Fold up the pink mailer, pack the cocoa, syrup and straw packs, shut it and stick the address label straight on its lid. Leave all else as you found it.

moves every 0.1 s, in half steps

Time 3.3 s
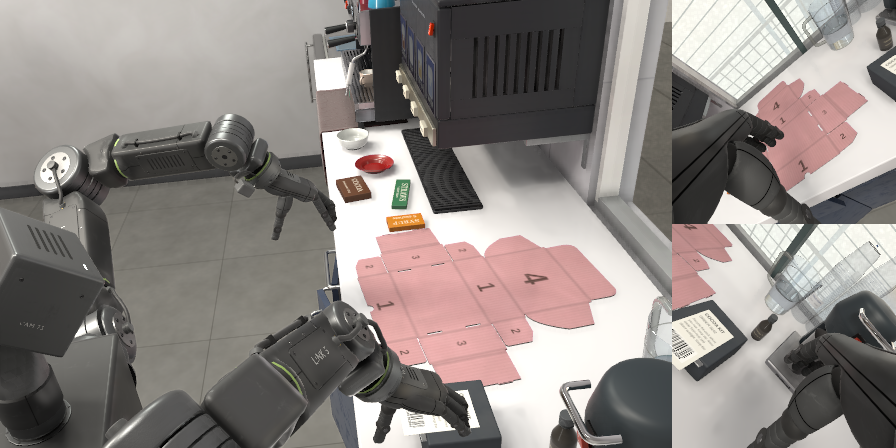C531 R517659388500600500597500523081t513490603i518589604m503590605r489590602l476588586e471587315 L479643484500600500403500477081t513510603i518411604m503411605r489410602l476412586e383614490

R499498497 L499498497
R499494497 L499494497
R499484497e502486501 L497484497e502486501
R497470497e502470501 L497468497e500470500
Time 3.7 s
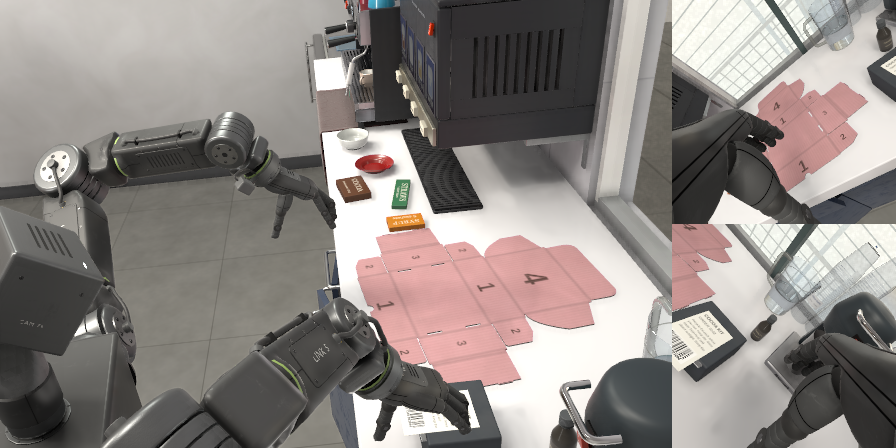C531 R517657388500600500597500523081t513490603i518589604m503590605r489590602l476588586e471586315 L479641484500600500403500477081t513510603i518411604m503411605r489410602l476412586e383613490

R497454497e500456500 L497452497e500454500
R497442497e499452497 L497440497e503446499
R499438497e499450497 L499438497e503446499
R499444497e500450500 L499444497e503448499
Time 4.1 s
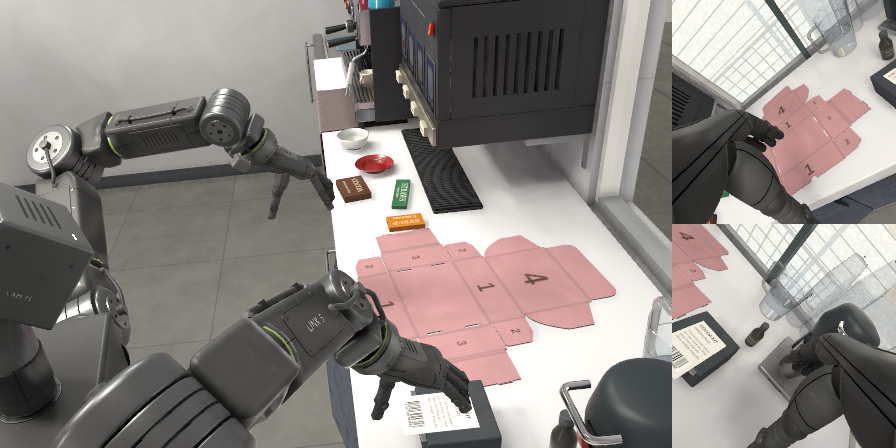C531 R517647388500600500597500523081t513490603i518589604m503590605r489590602l476588586e471578314 L479631484500600500403500477081t513510603i518411604m503411605r489410602l476412586e383605489

R499450497e502450501 L499448497e502450501
R498452499e501450503 L499450497e500450500
R498452499e502452501 L497450497e500450500
R497450497e502452501 L497450497e500450500
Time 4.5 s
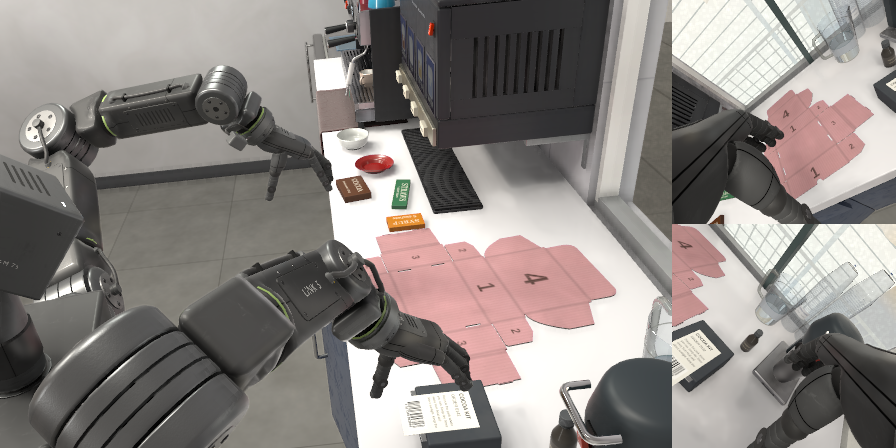C531 R517638388500600500597500523081t513490603i518589604m503590605r489590602l476588586e471569315 L479622484500600500403500477081t513510603i518411604m503411605r489410602l476412586e383595489

R497448497e502450501 L497450497e500450500
R497446497e500450500 L499446497e502448501
R499450497e502450501 L499450497e502450501
R499458497e503452503 L499456497e501454503
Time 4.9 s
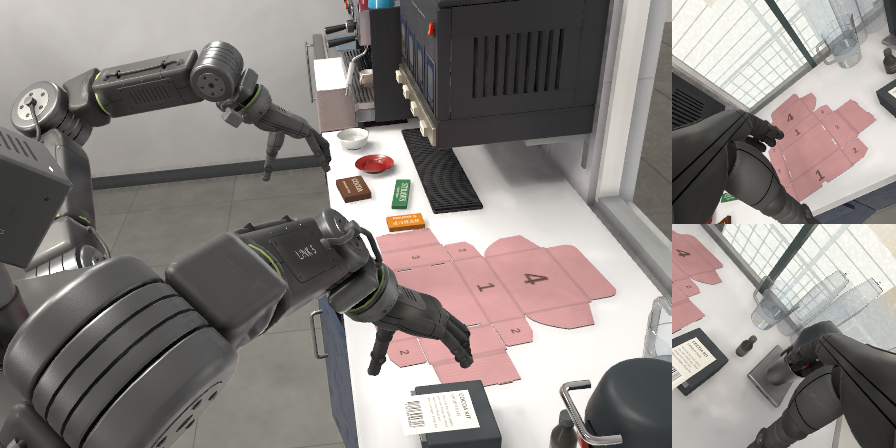C531 R517629388500600500597500523081t513490603i518589604m503590605r489590602l476588586e471560314 L479613484500600500403500477081t513510603i518411604m503411605r489410602l476412586e383586489

R499470497e504458506 L497470497e498464504
hold
hold
hold
L499496497
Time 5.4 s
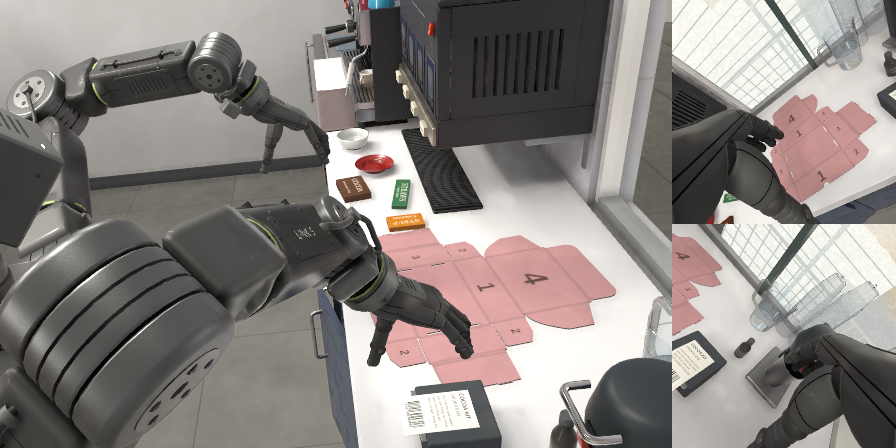C531 R517627388500600500597500523081t513490603i518589604m503590605r489590602l476588586e471555315 L479611484500600500403500477081t513510603i518411604m503411605r489410602l476412586e383582490

hold
hold
hold
B501504499
B502511498
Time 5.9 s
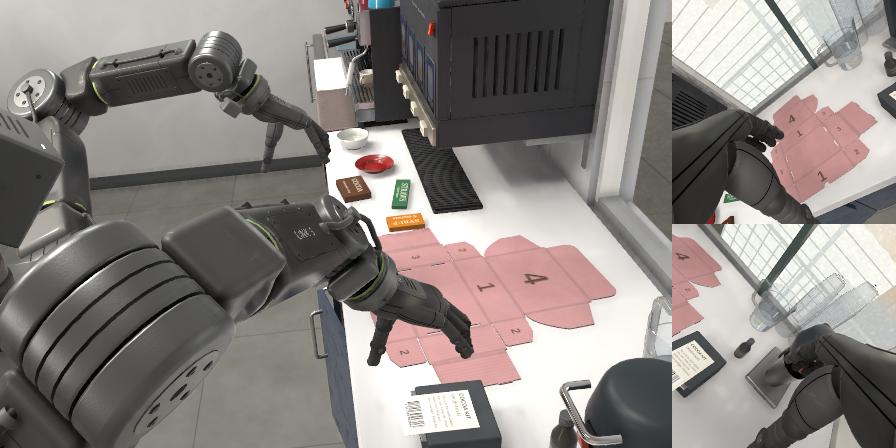C531 R517627388500600500597500523081t513490603i518589604m503590605r489590602l476588586e471555316 L479610484500600500403500477081t513510603i518411604m503411605r489410602l476412586e383582490

B503518498
B504524497
B506530496
B507535495
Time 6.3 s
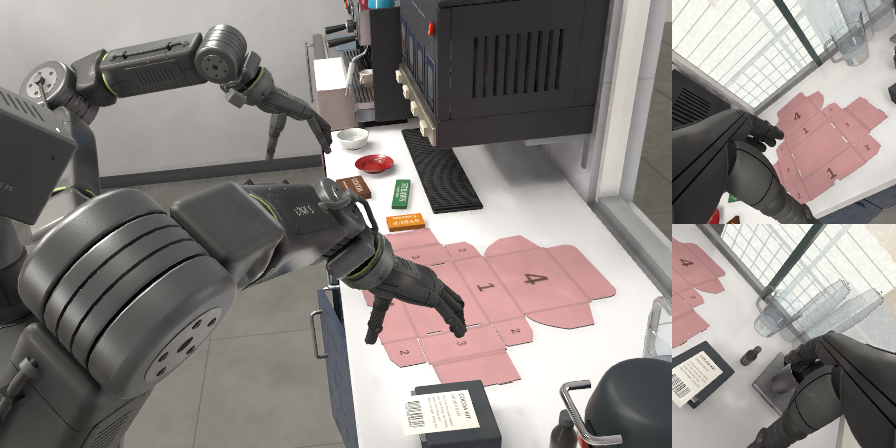C531 R517627399500600500598500522081t513490603i518589604m503590605r489590602l476588586e470555325 L479610496500600500402500478081t513510603i518411604m503411605r489410602l476412586e383582501

B508540494
B509545493
B510550493
B510554492
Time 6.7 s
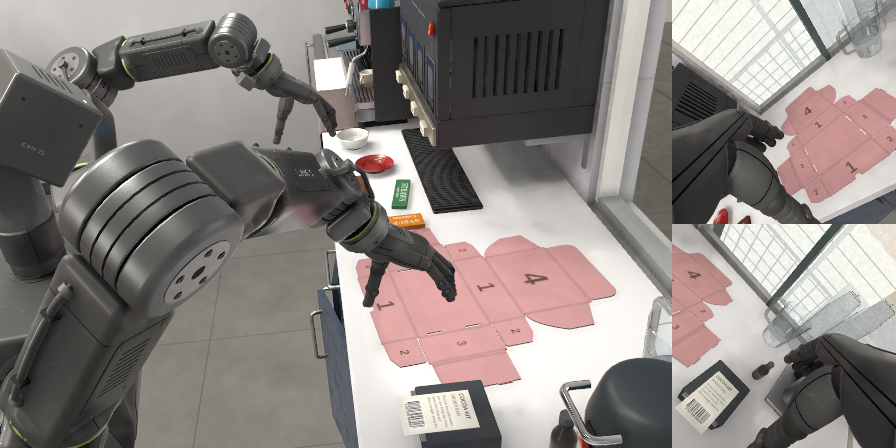C531 R517627417500600500598500520081t513490603i518589604m503590605r489590602l476588586e468555344 L481610514500600500402500480081t513510603i518411604m503411605r489410602l476412586e385582521

B510557492
B511559491
B512561491
B512562491
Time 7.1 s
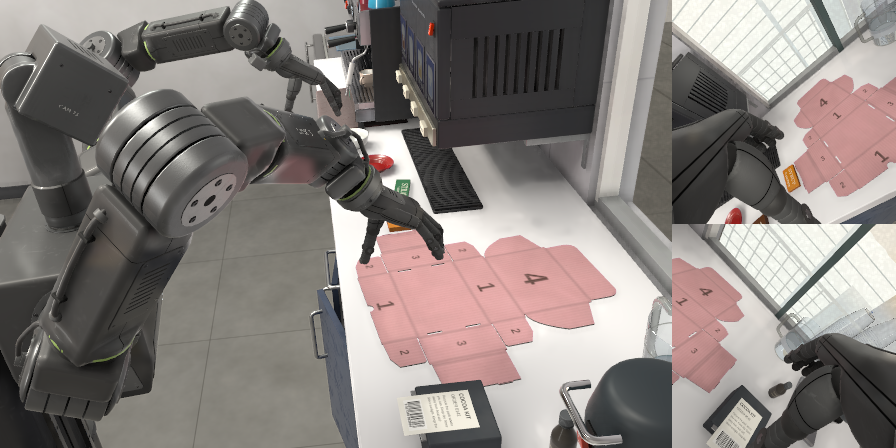C531 R517627441500600500598500517081t513490603i518589604m503590605r489590602l476588586e466555368 L484611539500600500401500483081t513510603i518411604m503411605r489410602l476412586e388582547

B512563491
B512563491
B512562491
B511560491
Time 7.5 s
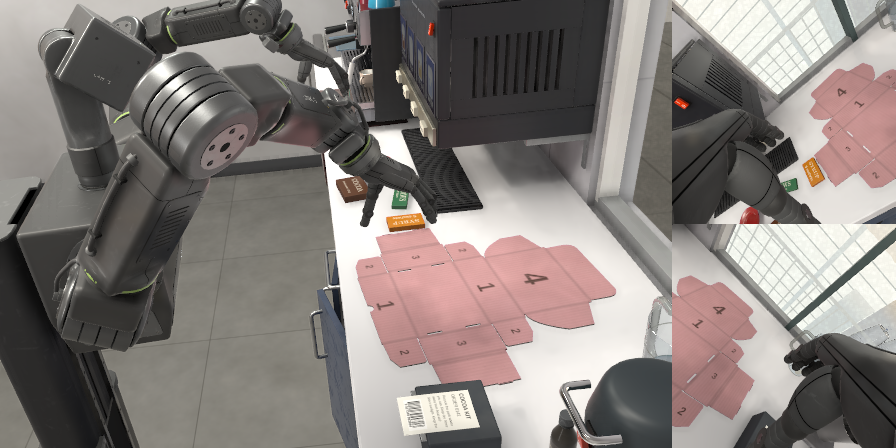C531 R518627466500600500599500515081t513490603i518589604m503590605r489590602l476588586e465555394 L488611565500600500401500486081t513510603i518411604m503411605r489410602l476412586e392582575

B511557492
B511554492
B510551493
B509547493
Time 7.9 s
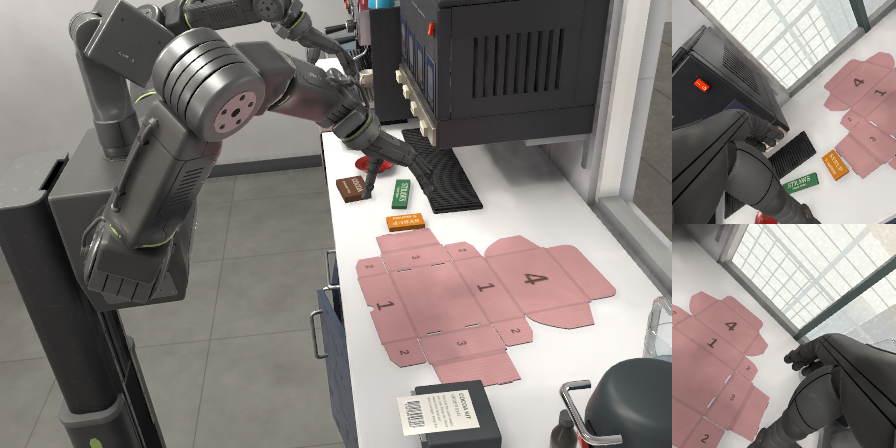C531 R519627486500600500599500512081t513490603i518589604m503590605r489590602l476588586e465555416 L491611586500600500401500488081t513510603i518411604m503411605r489410602l476412586e396582600

B508542494
B507537494
B506531495
B505525496
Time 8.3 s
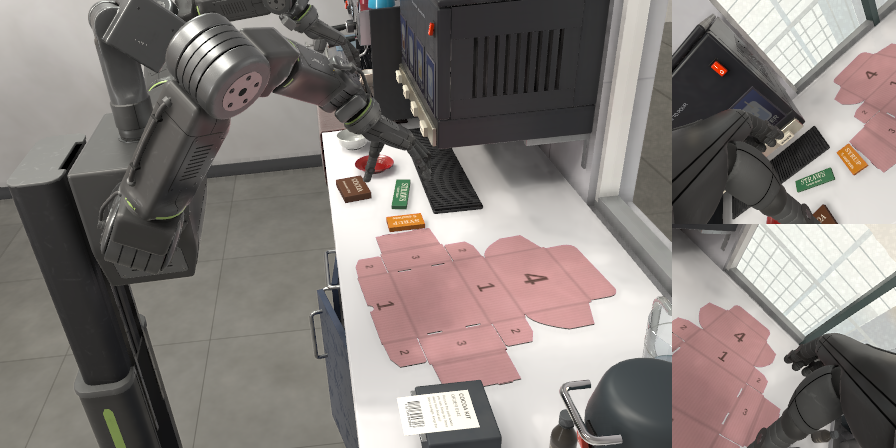C531 R520627500500600500599500511081t513490603i518589604m503590605r489590602l476588586e465555432 L494611601500600500401500490081t513510603i518411604m503411605r489410602l476412586e399582617

B503519498
B502512499
B501506499
hold
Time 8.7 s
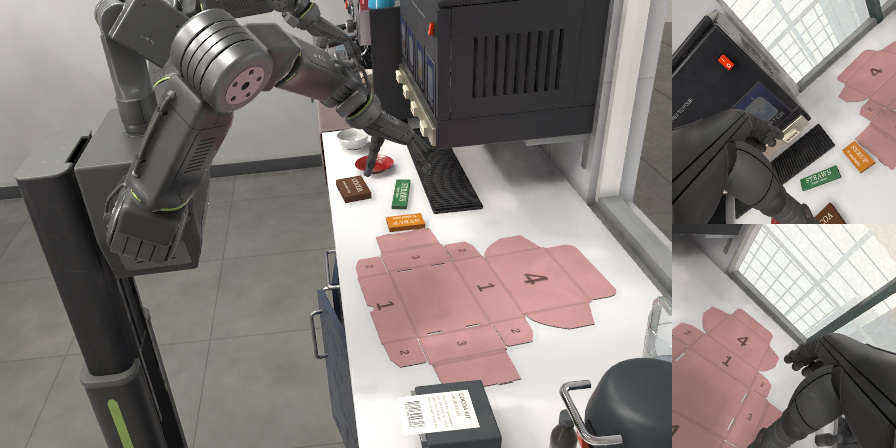C531 R520627504500600500599500510081t513490603i518589604m503590605r489590602l476588586e465555438 L495611605500600500401500490081t513510603i518411604m503411605r489410602l476412586e401582623

hold
hold
hold
hold
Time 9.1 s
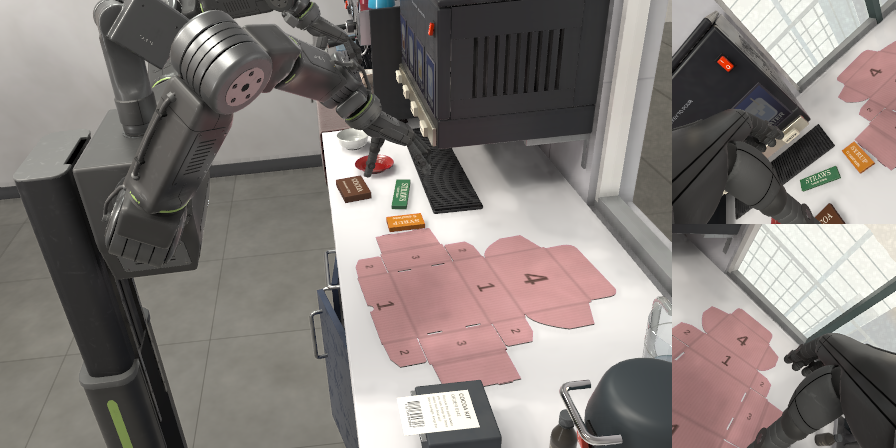C531 R520627504500600500599500510081t513490603i518589604m503590605r489590602l476588586e465555438 L495610604500600500401500490081t513510603i518411604m503411605r489410602l476412586e401582623

hold
R500500500500496500500
R502504505498488504500e523516492
R509508515498478506500e543534486
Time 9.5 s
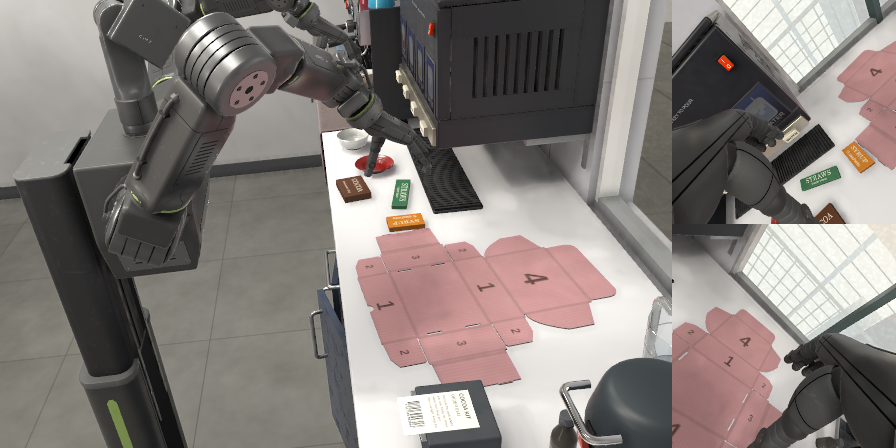C531 R521627505499600499599501515081t513490603i518589604m503590605r489590602l476588586e466555438 L495610605500600500401500490081t513510603i518411604m503411605r489410602l476412586e401582623

R517512520495468507500e561554478
R529514523494458508500e573574472
R542518514496454509500e580594465
R555524497496452509500e582614456
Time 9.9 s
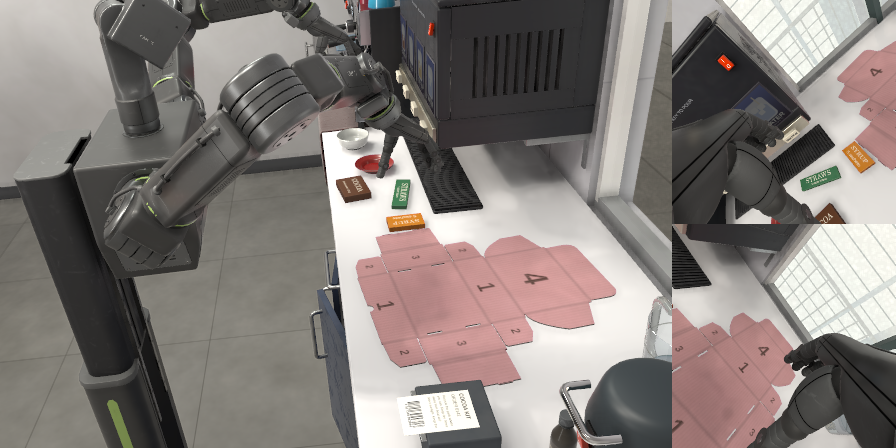C531 R527630509494600495592508539081t513490603i518589604m503590605r489590602l476588586e478567433 L495611605500600500401500490081t513510603i518411604m503411605r489410602l476412586e401582623

R570536473499454508500e576632450
R582550446497456507500e565648445
R589570414497462507500e548654442
R589588383494468508500e528652440
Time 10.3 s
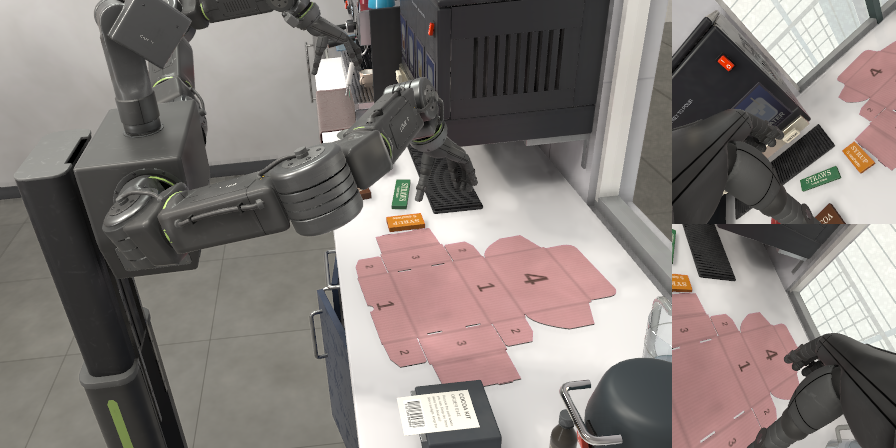C531 R542639499491599490578513561081t513490603i518589604m503590605r489590602l476588586e490592424 L495611605500600500401500490081t513510603i518411604m503411605r489410602l476412586e400582623

R579608360491474511500e511650444
R564618345488478512500e493636445
R543622342488482512500e482620451 Le503498499
R524614352488484512500e477596458
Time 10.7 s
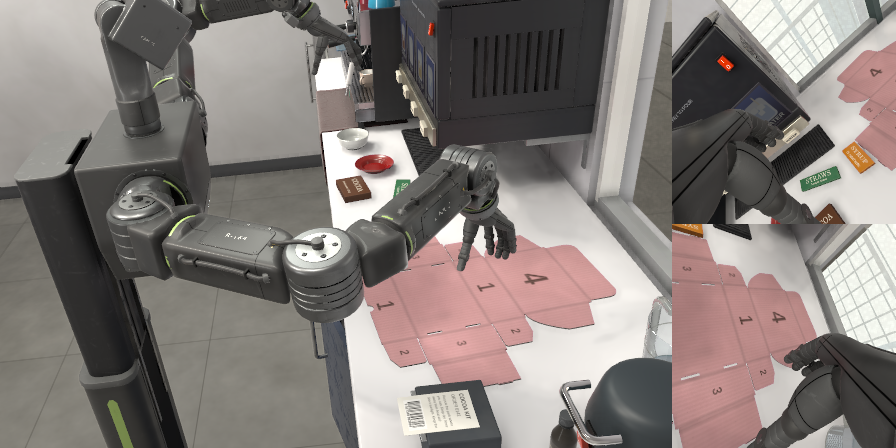C531 R553660472484597483568523570081t513490603i518589604m503590605r489590602l476588586e490617413 L495610605500600500401500490081t513510603i518411604m503411605r489410602l476412586e400582623

R509600371488488512500e477576468
R499576400492492509500e480556476
R495548435493494506500e487534486
R497522466
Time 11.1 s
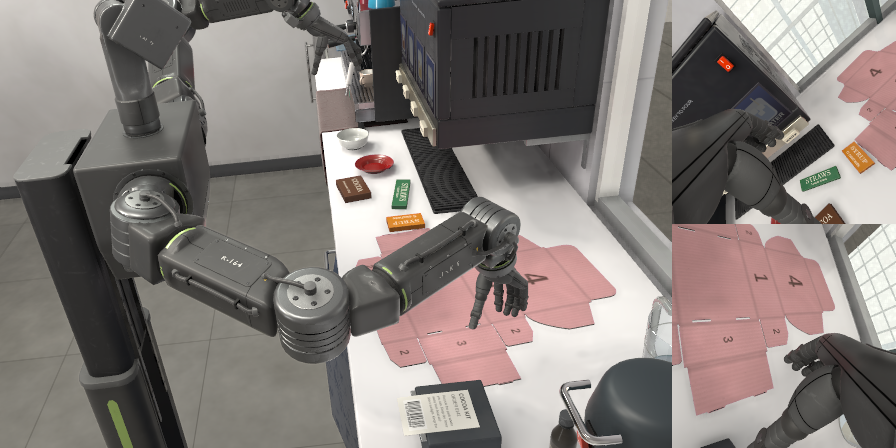C531 R553673454480595477563531572081t513490603i518589604m503590605r489590602l476588586e486628408 L495610604500600500401500490081t513510603i518411604m503411605r489410602l476412586e400582623

R498506490
R498500499500500500500
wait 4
R496498498
hold
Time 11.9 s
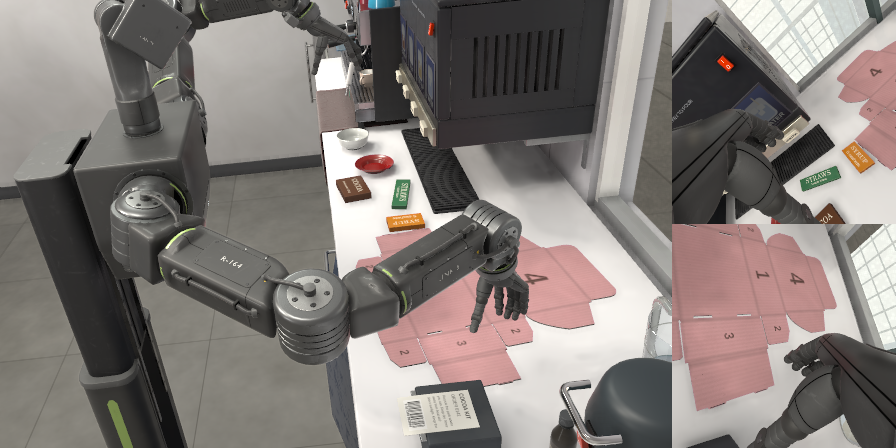C531 R553673454480595477562531572081t513490603i518589604m503590605r489590602l476588586e486629408 L495610604500600500401500490081t513510603i518411604m503411605r489410602l476412586e400582623

R494498498
R496498498
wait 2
L498500499
L499506506498502499500
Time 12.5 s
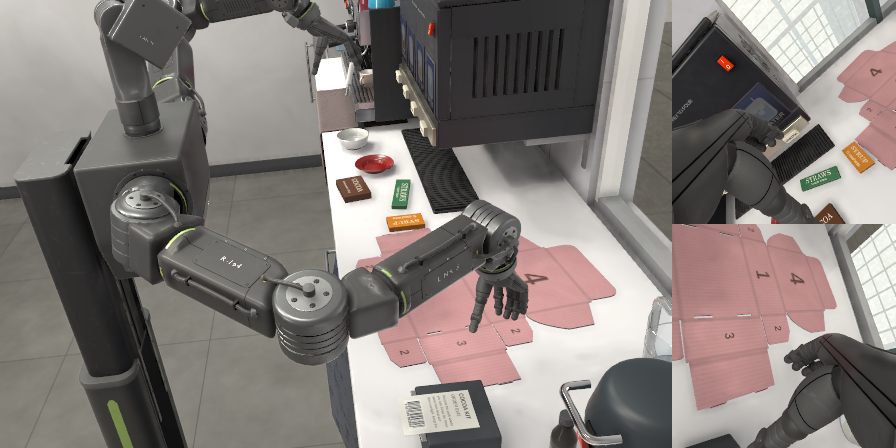C531 R553673454480595477562531572081t513490603i518589604m503590605r489590602l476588586e486629407 L495611605500600500401500490081t513510603i518411604m503411605r489410602l476412586e400582623

L503520519494504498500
L509540534491510496500
L519564543489516495500
L531590544487522495500e530610541
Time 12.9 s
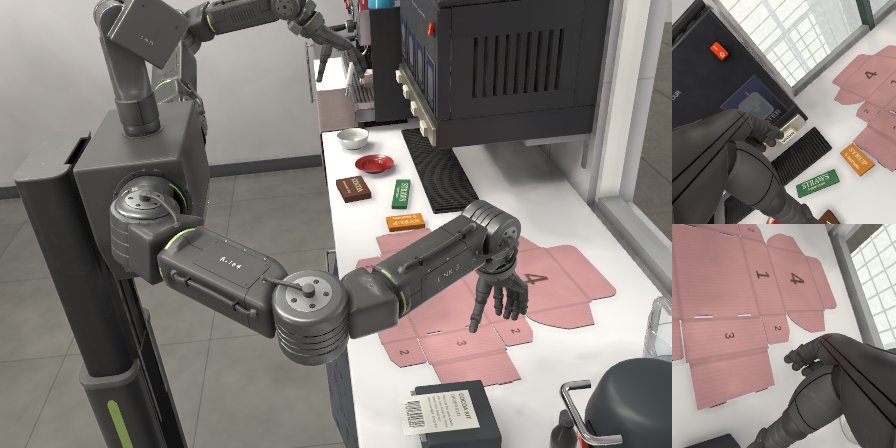C531 R553673454480595477562531572081t513490603i518589604m503590605r489590602l476588586e486629407 L498619610502600494400502497081t513510603i518411604m503411605r489410602l476412586e401591627

L545616528487530495500e544636540
L561640500488538493500e564648534
L577654463491548492500e586656517
L591660419495556491500e610652497
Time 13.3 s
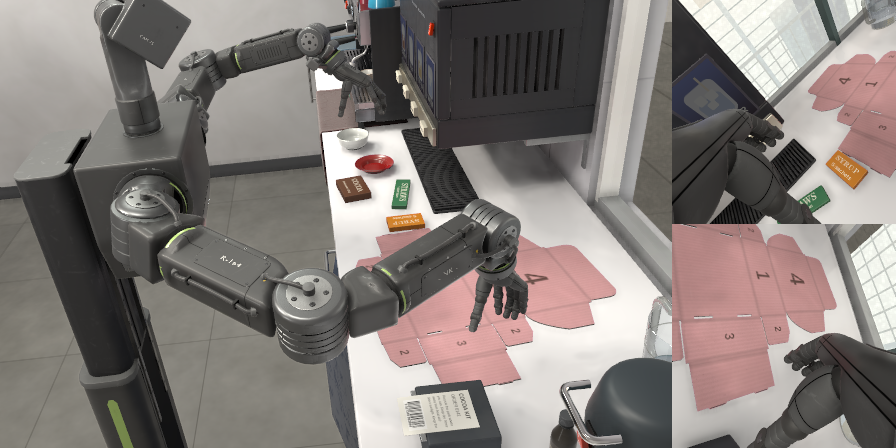C531 R553673454480595477562531572081t513490603i518589604m503590605r489590602l476588586e486628407 L509644610503599485402507521081t513510603i518411604m503410605r489410602l476412586e411616633

L598652376500564489500e628642476
L597636339506570485500e638622456
L589614316511572483500e638600441
L574590310515570480500e631576432
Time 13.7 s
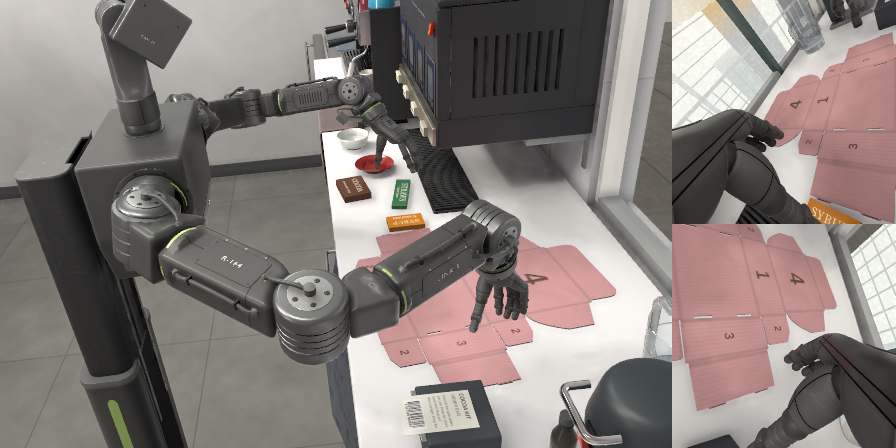C531 R553673454480595477562531572081t513490603i518589604m503590605r489590602l476588586e486628407 L527668582505599487421512560081t513510603i518411604m503410605r489410602l476412586e434638627

L557566320518564479500e617552430
L540546345515554480500e595534436
L526528378513542484500e573520446
L514516421509528489500e549512462
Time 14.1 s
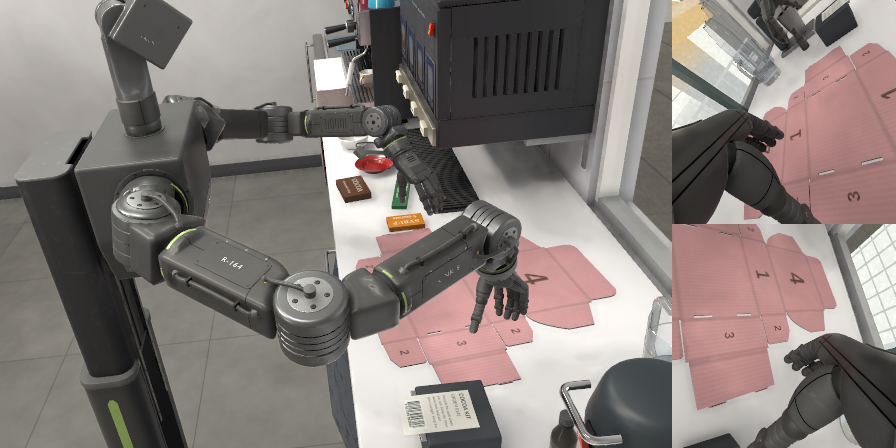C531 R553673454480595477562531572081t513490603i518589604m503590605r489590602l476588586e485628407 L535677556512599494445512583081t513510603i518411604m503410605r489410602l476412586e453646615

L504506460
hold
hold
L497498501
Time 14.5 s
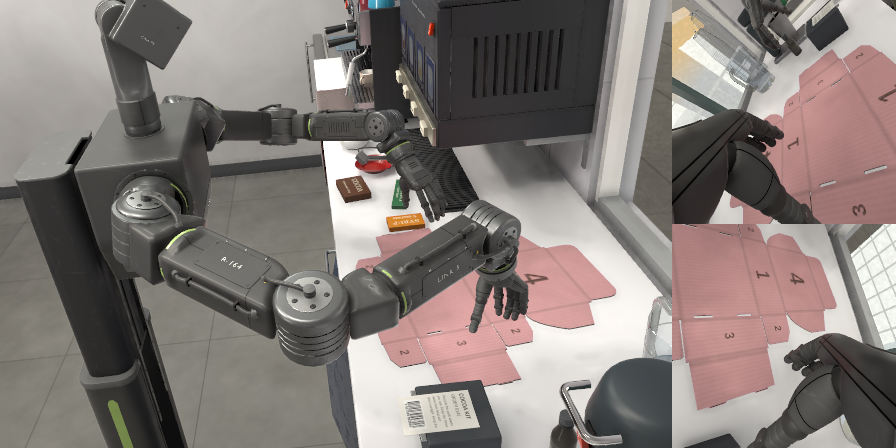C531 R553673454480595477562531572081t513490603i518589604m503590605r489590602l476588586e485628407 L535677553513599494449512585081t513510603i518411604m503410605r489410602l476412586e456646613

hold
L498498499
hold
hold
L496496500
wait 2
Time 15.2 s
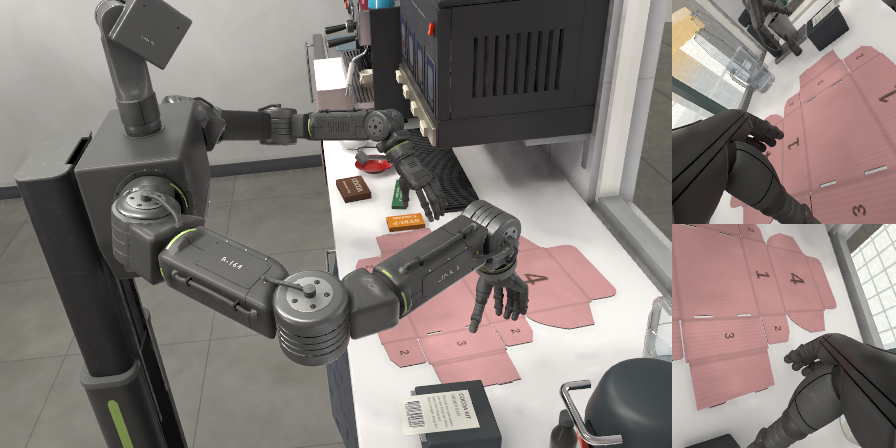C531 R553673454480595477562531572081t513490603i518589604m503590605r489590602l476588586e485628407 L535677553513599494449512585081t513510603i518411604m503410605r489410602l476412586e455646613

L496498498
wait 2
Li500499500
Lt500505498i500494497m500497498r500499500
Lt500512494i500489494m500490495r500494497l500497498
Lt498516490i500483490m500484490r500488493l499492494
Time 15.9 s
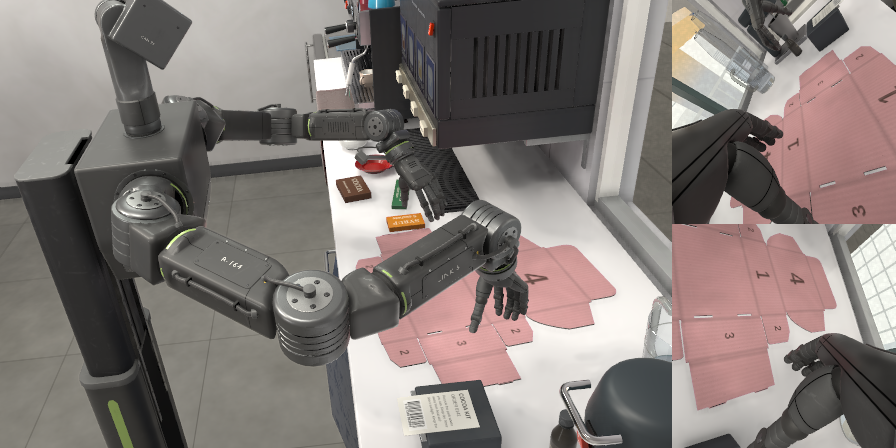C531 R553673454480595477562531572081t513490603i518589604m503590605r489590602l476588586e485628407 L535677553513599494449512585081t513515601i518408603m503407603r489408602l476412585e455646613

Lt500516488i500482487m500483489r500486491l498486488
Lr500486490l498486486
Li500497495m500494494
Lt500502498i500497497m500498497r500494495
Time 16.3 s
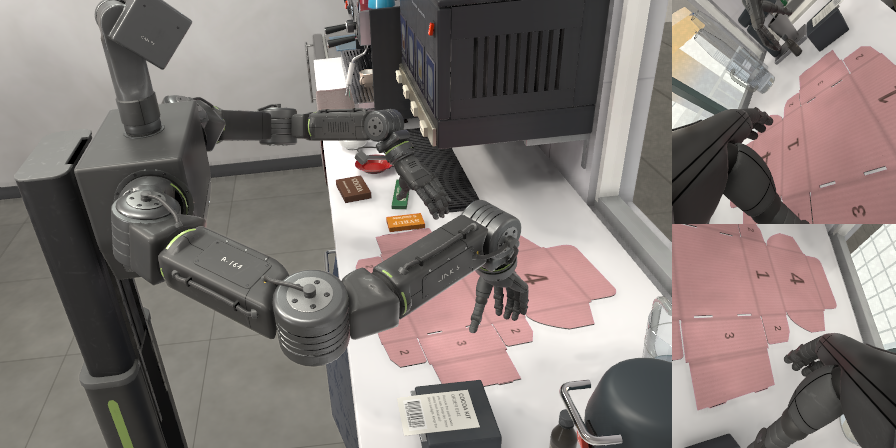C531 R553673454480595477562531572081t513490603i518589604m503590605r489590602l476588586e485628407 L535677553513599494449512585081t513531590i518392591m503390592r489391590l475398574e455646613

hold
Rt502501500i500501500 Ll499497497
Rt523515502i501505498m500505499r500502500 Li500500499r500500499
Rt545540494i502519490m500516497r499509497l499503498
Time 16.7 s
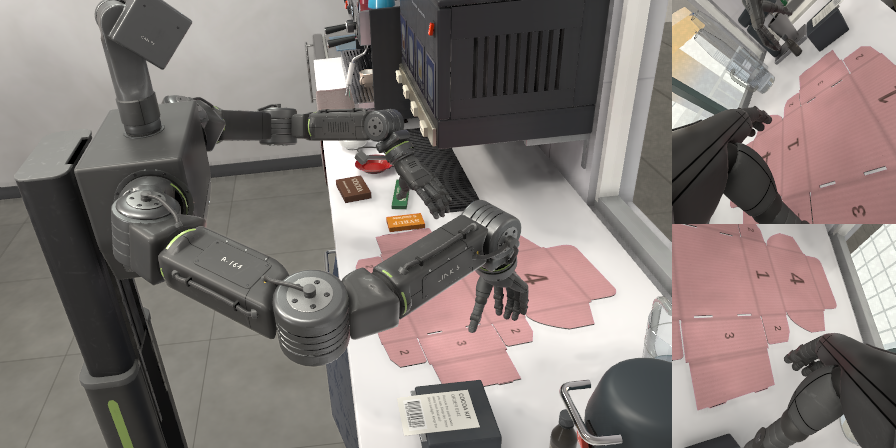C531 R553673454480595477562531572081t519493604i518590604m503591605r489591602l476588586e485628407 L535677553513599494449512585081t512531589i518390590m503390591r489389588l474395571e455646613

Rt547564477i504527482m500525492r498520490l496506496
Rt521575462i504523482m500530484r497522486l492511491
Rt491562465m500519488r497520485l492512488
Ri501504495m500509492l494508492
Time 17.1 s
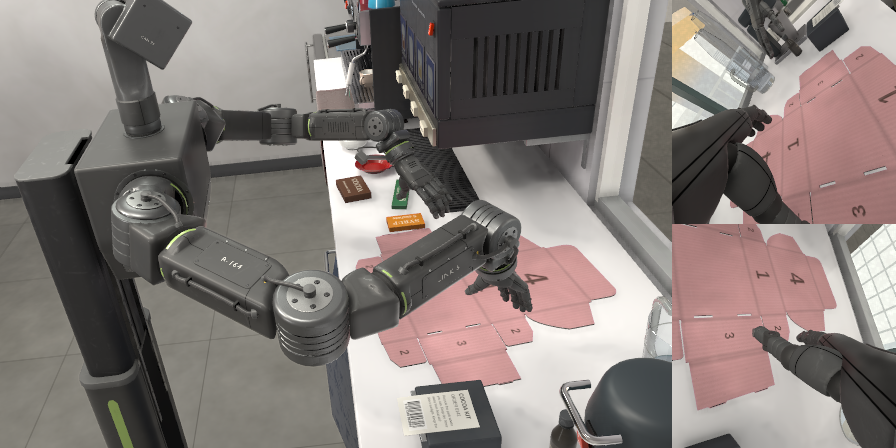C531 R553673454480595477562531572036t563572571i522617585m503623592r487614589l470597579e485628407 L535677553513599494449512585081t512531589i518390590m503390591r489389588l474395570e455646613

Rt485515492i500503496m500506494r499507493
Rt492505498l499503497
R497516501i500502498 L510510502
R502556501l500502498e503510508 L538540507
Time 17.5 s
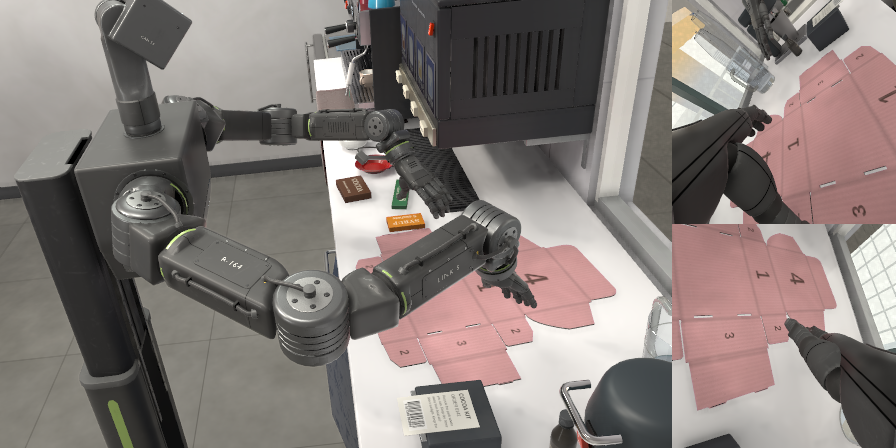C531 R553674454480595477563531572025t547587563i522620582m503629586r486621582l467602574e485629407 L535677553513599494449512585081t512531589i518390589m503390591r489389588l474395570e456647613

R506598502l499502498e506524516 L566568513
R508622501l499502498 L583586515
R508622501l499502498 L589590516501500498500
R504602502 L589590516
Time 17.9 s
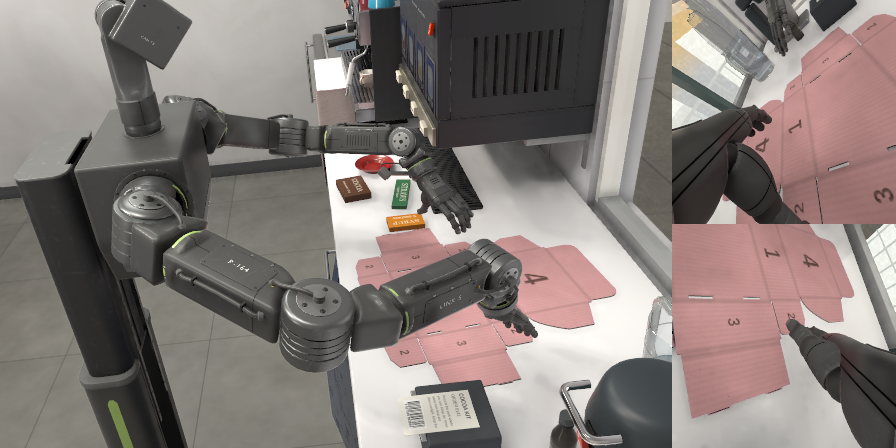C531 R555693454479595477562531572025t546587563i522620581m503629586r486621582l466604571e486635410 L549691556513599494449512585081t512531589i518390589m503390591r489389588l474395570e463651603

R497578501 L578586516
R494558499 L556574511
R494542499 L531562504
R496522500 L512550503
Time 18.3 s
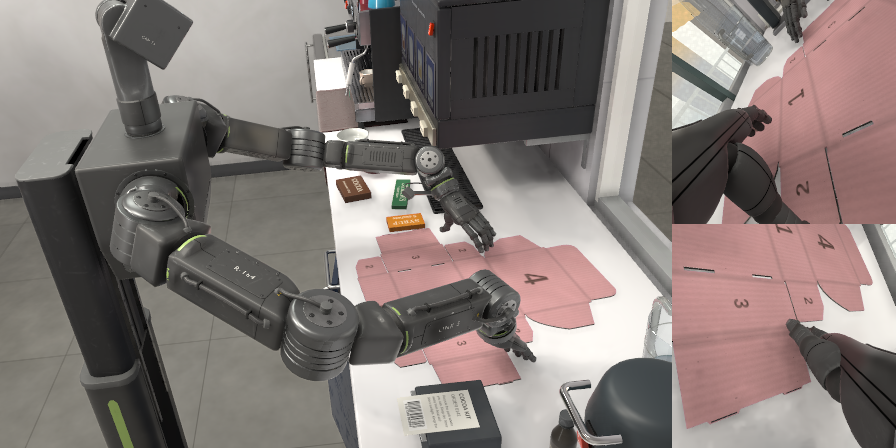C531 R555706454480595477562531572025t546587563i522620581m503629586r486621582l466604571e486640413 L560705558513599494449512585081t512531589i518390589m503390591r489389588l474395570e472654590

L502538501501500498500
Rm501500500 L497522501
R492500499 L492510499
R479500498m501499501 L479502498
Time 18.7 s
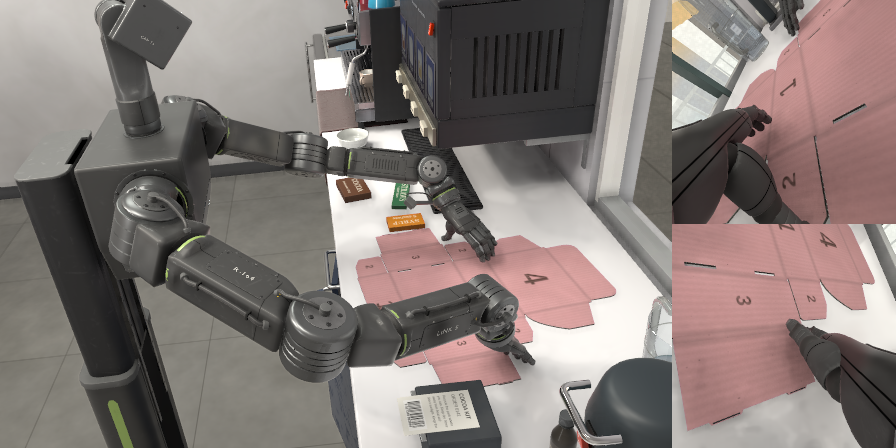C531 R554707454480595477563530572025t546587563i522620581m503630585r486621582l466604571e486641412 L561710558513599494449512585081t512532589i518390589m503390591r489389588l474395570e473655586

R465498496 L467500495t499500500
R455498494 L459498494
R452498490m501498502 L459498494
R454500491m501498502 L459498494
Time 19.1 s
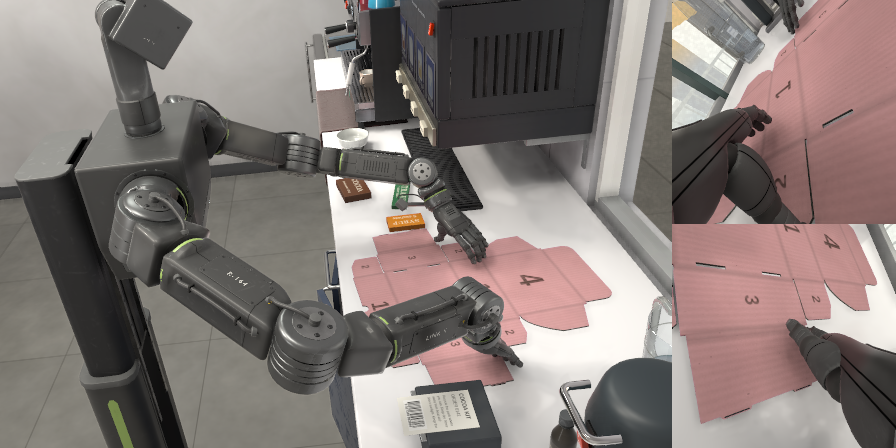C531 R548707453480595477563530572025t546587563i522620581m503630585r486621582l466604571e482641407 L555710557514599495449512585081t510531589i518390589m503390591r489389588l474395570e467658593

R456500492m501498502 L462500493t501499500e474504530
R456500492m501498502 L462500493
R454500491m501498503 L460500492
R454500491m501498503 L459500494t504500499
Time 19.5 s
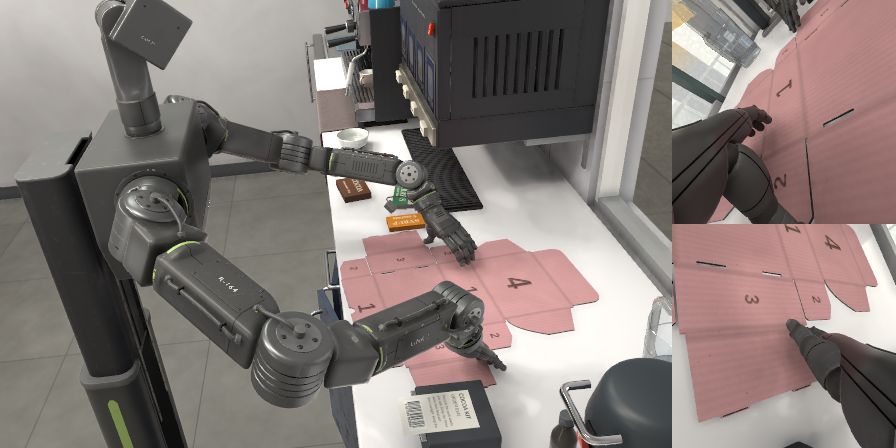C531 R540707452480595477563530572025t546587563i522620581m504629585r486621582l466604571e477640401 L549711556514599494449512585081t510531589i518390589m503390591r489389588l474395570e462658599

R454498491 L461498494t505500500
R454498491 L461498494
R459500494 L466498494t504500500
R474500495
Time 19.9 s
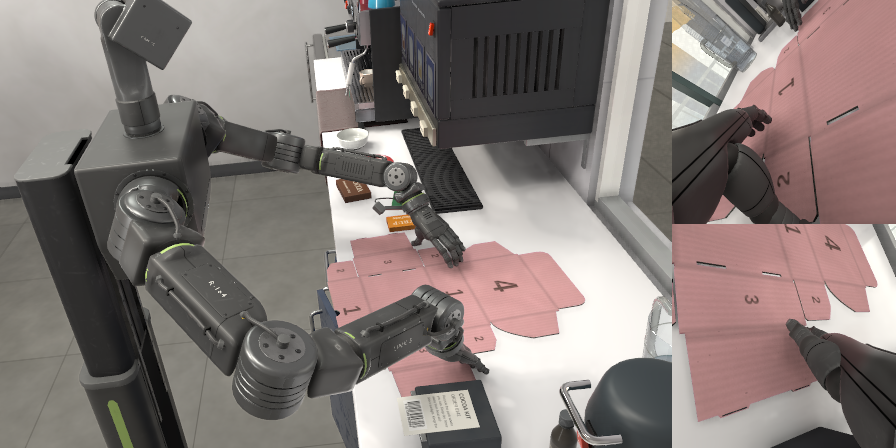C531 R532707450480595477563530572025t546587563i522620581m504629586r486621582l466604571e472639396 L542710555514599494449512585081t514531588i518390589m503390591r489389588l474395570e457659603

R483490499m501498502 L491490496500502500500
R477468503505498498500 L503466493501506503500
R457456510512496492500 L508454486501514507500t499500500
R419468516520492484500m499501499 L505466478502524512500t497500500
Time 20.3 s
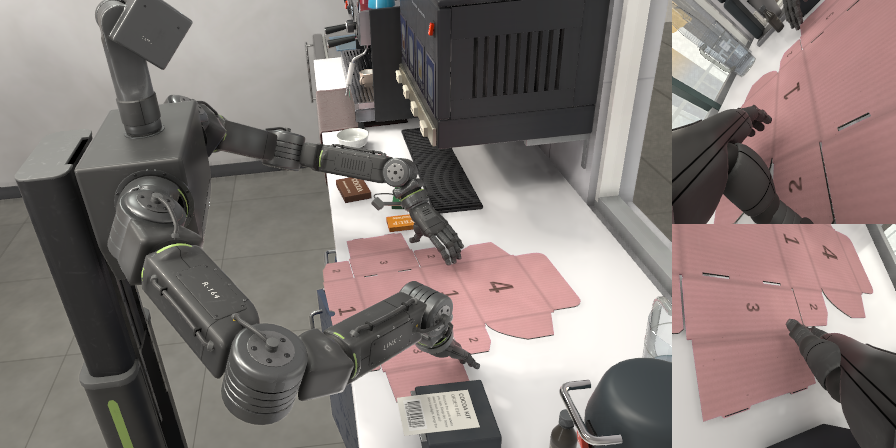C531 R528703451482596480562527573024t546587563i522620581m505627588r486621582l466604571e469637392 L542706553512599494452511587081t516531589i518390589m503390591r489389588l474395570e459658603

R389492520526490480500 L502486470505532515500
R373506522530488480500m499501498 L501500466506536518500
R368512524533488479500m500501499 L501504466506538518500
R368512524533488479500 L503506467506538518500
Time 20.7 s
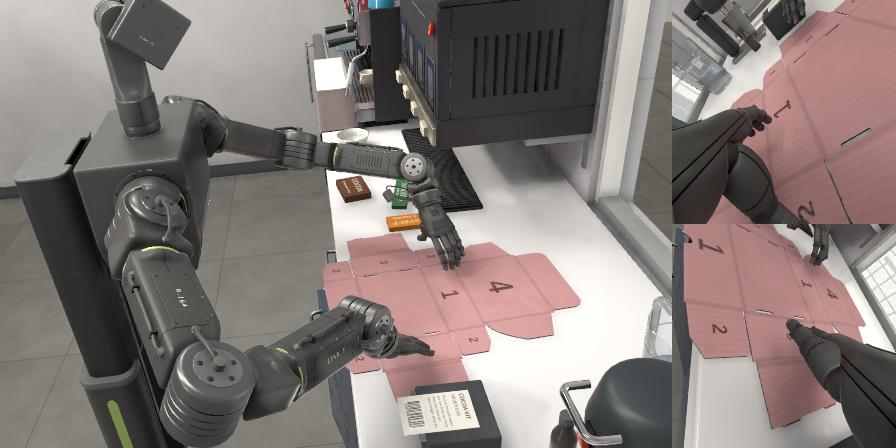C531 R508702455496600495560506580024t546587563i522620581m504628586r486621582l466604571e453634382 L542705548500600496471504595081t513531589i518390589m503390591r489389588l474395570e468655595

R369514527533490479500 L502504470505532515500
R374514527530490480500 L499502482502520510500
R379516529528492481500
R392522539524496484500
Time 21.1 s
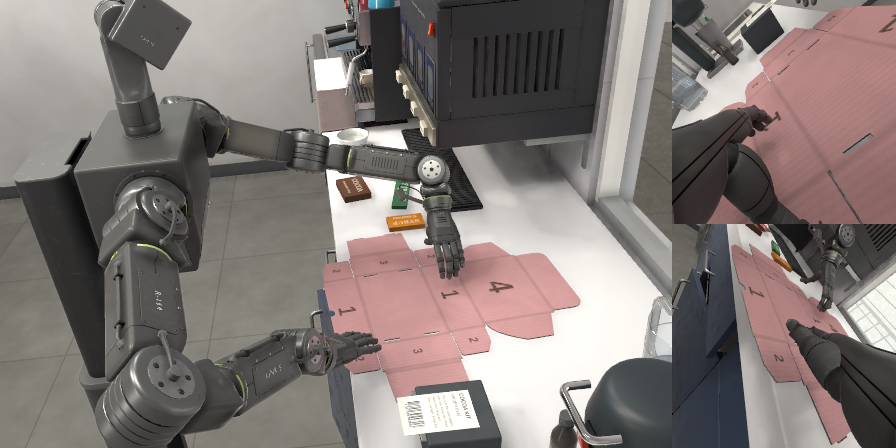C531 R487705459509599513554484582025t546587563i522620581m504629586r486621582l466604571e440629377 L543706544493600498485501599081t513531589i518390589m503390591r489389588l474395570e474653586

R405530549521500487500 L497498501
R414542559517506490500
R417552567515510489500
R428564574511516494500e462618534
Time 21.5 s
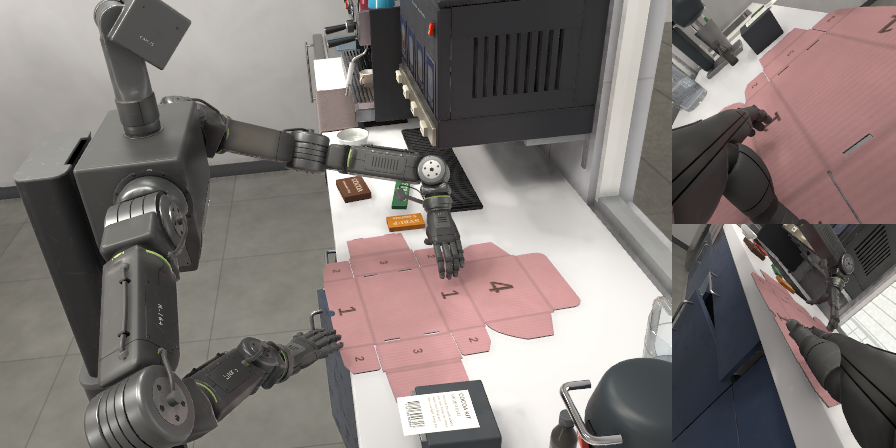C531 R471712470517596524555471578025t546587563i522620581m504629586r486621582l466604571e436639378 L543706544493600498485501599081t513531589i518390589m503390591r489389588l474395570e474653586

R444578572503522497500e460630548
R463570556499520502500
R482542532497512501500
R493514512
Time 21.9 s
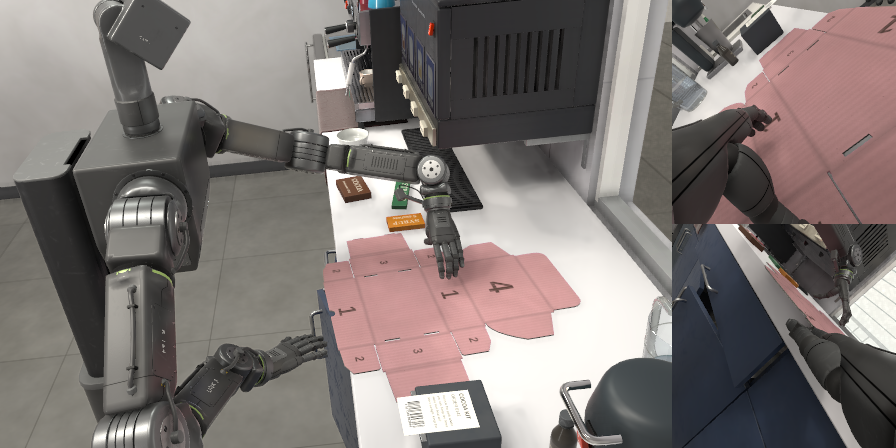C531 R464724480520595524563469571025t546587563i522620581m504629586r486621582l466604571e430658385 L542706544493600498485501599081t513531589i518390589m503390591r489389588l474395570e474653586

hold
hold
R500500500 L497502501
R514500504 L495516502
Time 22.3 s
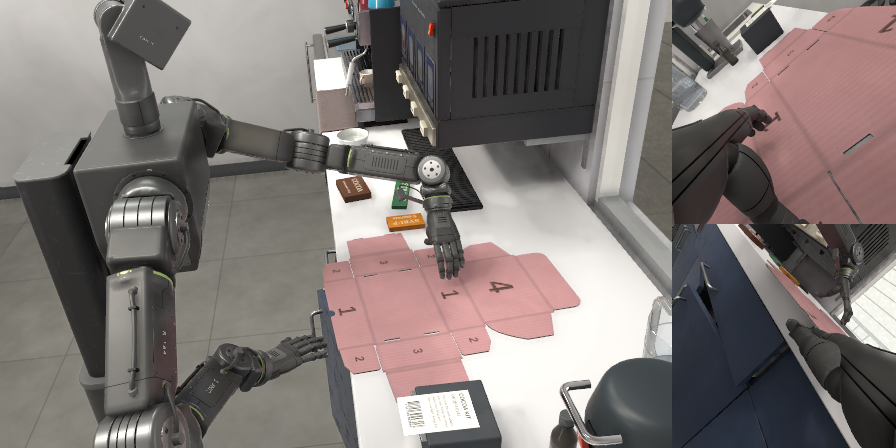C531 R464724480520595523563469571025t546587563i522620581m504629586r486621582l466604571e430658386 L543706544493600498485501599081t513531589i518390589m503390591r489389588l474395570e474653586

R530500506 L491532501
R542498509 L491536501
R544494510 L496530500
R530474506 L498516499
